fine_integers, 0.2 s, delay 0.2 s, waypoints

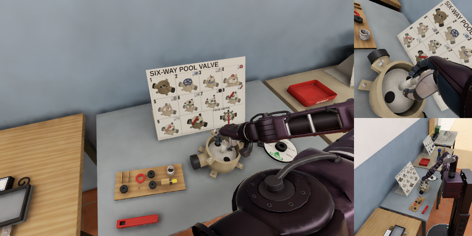R 283 -399 917, 0 0 -100, 100 5 0, 31, tips 12 17 104, 20 61 105, 5 61 105, -9 34 54, -18 33 48. Base. Camera 112 -51 1456, 53 -40 -75, -61 -79 0
28320,-39939,91658,-21645,-22714,40,3112,1246,1733,10420,2026,6089,10479,538,6122,10522,-867,3367,5405,-1843,3325,4790,0,0,0

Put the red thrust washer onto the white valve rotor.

28928,-39145,95658,-21648,-22715,36,3014,1231,1744,10420,2023,6096,10477,539,6096,10443,-870,3371,5484,-1750,3329,4900,11,52,1
